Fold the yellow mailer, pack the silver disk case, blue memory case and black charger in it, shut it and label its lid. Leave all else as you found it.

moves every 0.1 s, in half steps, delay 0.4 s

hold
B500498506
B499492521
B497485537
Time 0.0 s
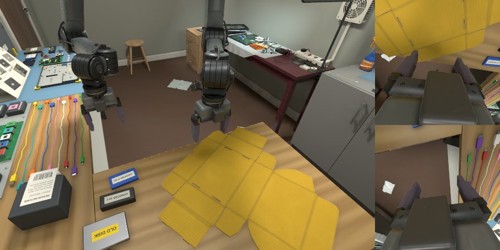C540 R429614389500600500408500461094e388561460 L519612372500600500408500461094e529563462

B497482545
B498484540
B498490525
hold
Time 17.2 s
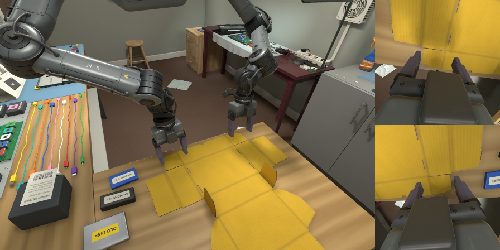C540 R486635371513598483410505456080e409540363 L553635403504598479409495458081e579556486

R499554503500502500500 L502554499
R499544503 L501546502
R500522500 L500524500
R501512497 L501514497
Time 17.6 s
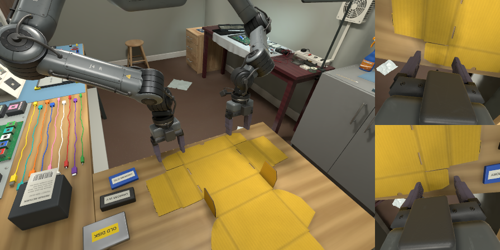C540 R486636371513598484410504456080e410541364 L553636403504598479409495458081e578557486

R503512501 L497512499
R511508507 L490506497
R518502511 L480504492
R514496510 L481496494
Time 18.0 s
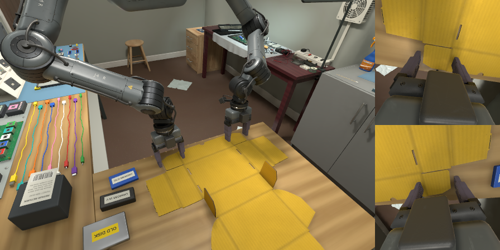C540 R486645371512598483410504457080e410544366 L553645403505598480409496458081e577558486

R508486506 L488486496
R511472507502498495500e499486490 L488474496498502505500
R516464505504498492500 L487464492496502508500
R520458508504498488500 L480460490495502510500
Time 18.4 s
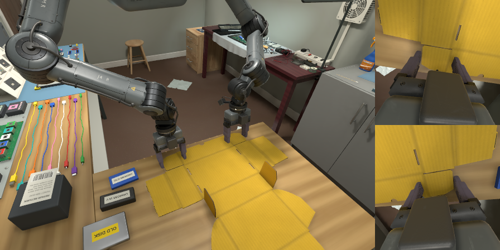C540 R488645372512598483410503457081e412545366 L552645402506598480409497458081e576559485

R521460512506498487500 L475460489494502513500
R518474511505498490500 L478476493496502512500
hold
hold
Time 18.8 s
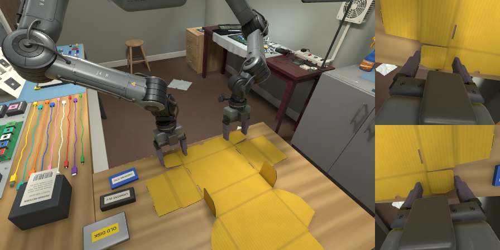C540 R488641372513598484410505456082e412543365 L551641402504598480409495458082e577559485

hold
R482520491506498487500 L511522509494502513500
R462538481512496479500 L529540517490504520500
R469540490512496479500 L520540514488504521500e516490541
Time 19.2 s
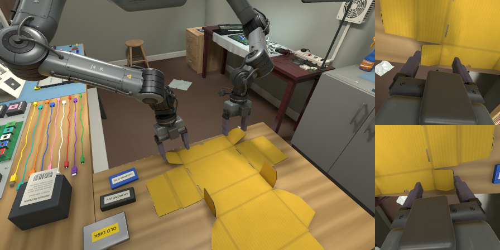C540 R490635373517597486411509455082e409541364 L549635401499598478409490459082e578558485

R500526500508496480500 L500524500489504518500
R516508505508496480500 L491508492489504518500
R518492509508496480500 L482492491490504520500
R521470512508496480500e480488498 L472472486490504520500
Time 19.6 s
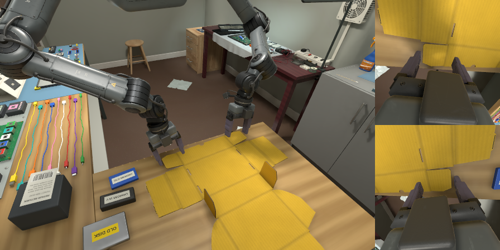C540 R485641371526596491413520455080e401541365 L552641403490596475410480462081e579557491

R526448514509496482488 L470448485491504518487
R541440520506496487500 L457444481
R543454519502498495469 L459454480498502505469
R542472517 L459472480
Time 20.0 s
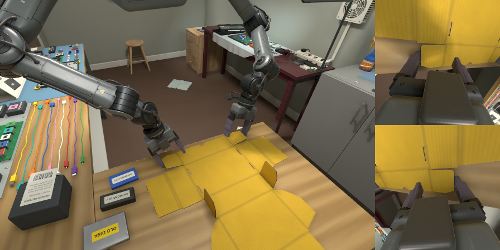C540 R488640373540591498419535454081e393540366 L550640402475591468413464466082e581556495

R539494516500500500471 L461494479500500500465
R543512521 L454512478
R550526523e552524503 L449526475
R548540524e552526510 L454540478
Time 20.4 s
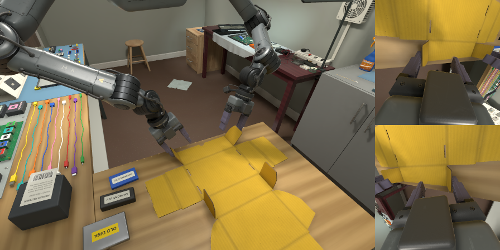C540 R496630376546589501422541453062e394538365 L542630398470589466414459469068e581556494

R538548519e543528515 L464548483
R521540512 L478540491
R508526504 L490526497
R503512501 L497512499
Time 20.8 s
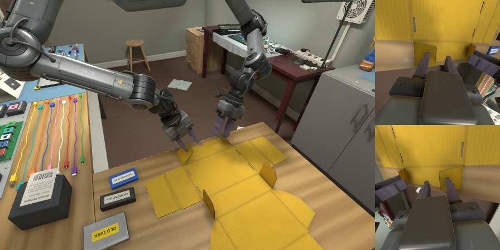C540 R507635381545589501421541453040e407544366 L531635392470589466414459469041e574561487

R497500499 L503500501
R482470489 L518470509
R461438478500500500508 L539438516500500500508
R452428464498502505500e453450474 L558428516502498493500
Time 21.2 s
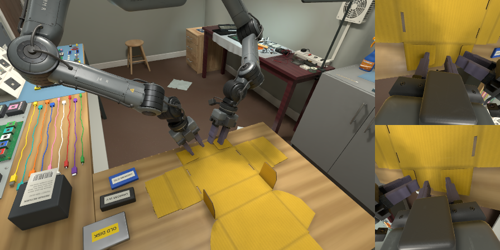C540 R510641383545589501421540453040e411547368 L528641391470589466414459469040e571563485

R449438450494502513516e468448473 L572438511506496487516
R449462433488504515500e476460481 L585460496504496482500
R452484417484504514518e481470488 L594484485502496480515
R457502411483504512500e487478492 L596502478499496479500
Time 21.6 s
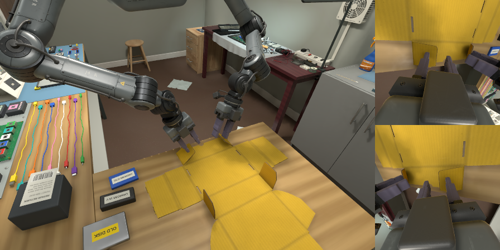C540 R503630378544590500420539454040e403540364 L536630394472590466414461468041e577558488

R463514409485504512508e496484493 L597514473499496479508
R459526412491504518500e512490492 L594526478509496482500
R458534419500506523509e530494490 L590534484518494485509
R455540424505506528500 L587538487525494487500
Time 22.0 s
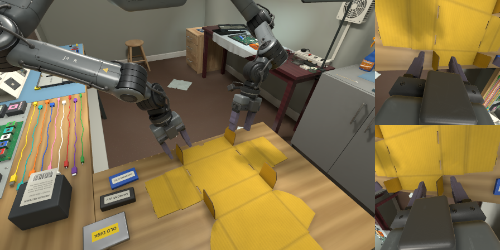C540 R493625361534593489416526452063e398533361 L556625391487593467410475464064e583553486

R456540435508504529500 L578540494528496488500
R472524461506502519500 L548526498517498494500
R490506489 L515508501506498498500
R497502503
